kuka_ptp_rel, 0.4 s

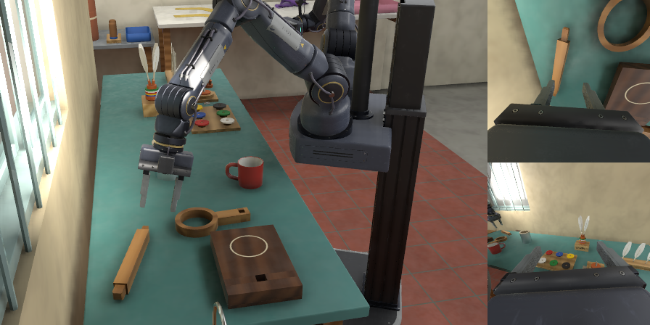R joints 74 17 6 112 63 92 29, 344 -392 278, 72 69 -7, 69 -72 6, 110. L joints 20 40 -57 79 33 40 32, 358 688 126, 12 30 -95, -92 -33 -22, 55. Torso joints 531. Base. Camera -75 1636 714, 22 -87 -43, -97 -25 0

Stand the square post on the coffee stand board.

L: PTP_REL {A1 1.15, A2 13.74, A3 -5.28, A4 -12.13, A5 -5.25, A6 -1.52, A7 6.13}
